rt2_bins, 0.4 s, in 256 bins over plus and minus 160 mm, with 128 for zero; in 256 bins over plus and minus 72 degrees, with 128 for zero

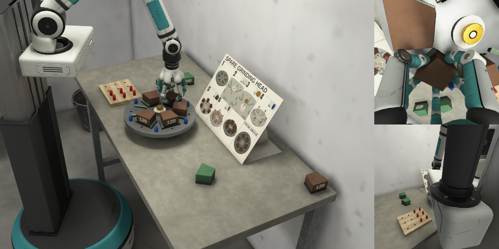R 507 111 110, 0 1 -100, -66 75 0, 55, tips 0 -35 145, 36 -11 146, 19 29 145, -23 29 146, -36 -10 146. Base. Camera 628 -1443 1082, -3 81 -58, 100 5 2

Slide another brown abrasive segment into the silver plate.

0 130 130 127 128 128 128 163 128 119 131 146 123 136 136 138 133 115 135 133 113 132 133 128 128 128
